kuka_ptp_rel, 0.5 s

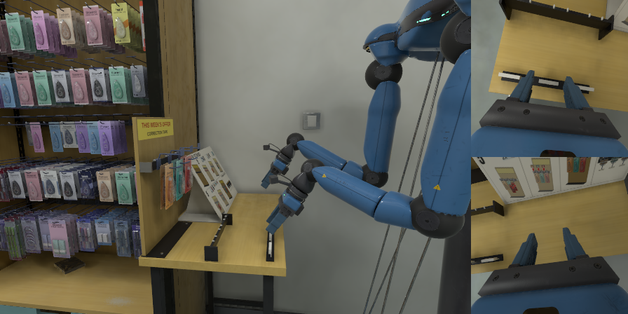R joints 22 -4 122 12 -85 161, 495 -332 128, 57 -1 -82, 0 -100 1, 52. L joints -44 0 106 -24 -80 -137, 464 -29 64, 58 1 -82, 0 -100 -1, 59. Torso joints 693. Base. Camera 456 785 410, 15 -98 -14, -99 -15 -2

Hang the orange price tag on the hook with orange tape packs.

R: PTP_REL {A1 0.05, A2 -0.02, A3 0.02, A4 0.04, A5 0.00, A6 -0.04}
L: PTP_REL {A1 0.28, A2 0.01, A3 -3.74, A4 0.25, A5 3.47, A6 1.41}
L: GRIP(56.0)
